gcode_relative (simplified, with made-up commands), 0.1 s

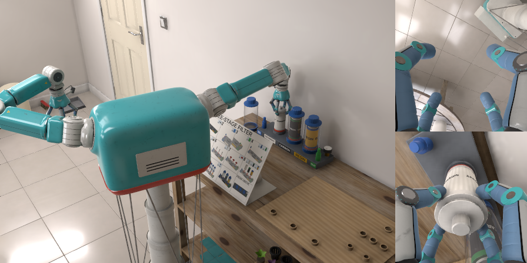R 285 -766 163, 0 -1 -100, -84 -54 0, 50, tips 0 -31 122, 31 0 122, 0 32 122, -32 0 122. L 355 294 346, 0 0 -100, -9 -100 0, 80, tips 0 46 123, 47 0 123, 0 -47 123, -46 0 123. Base. Camera -1408 338 1259, 80 -30 -52, -38 -92 -5

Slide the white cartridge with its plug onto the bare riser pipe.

T1 G91 G1 X0.0 Y0.0 Z0.0 A0.1 B0.1 C0.5 S37.3
T1 M100 (thumb) 0.0 -6.1 1.0
T1 M100 (index) 9.1 0.0 2.0
T1 M100 (middle) 0.0 10.1 2.0
T1 M100 (ring) -9.1 0.0 2.0
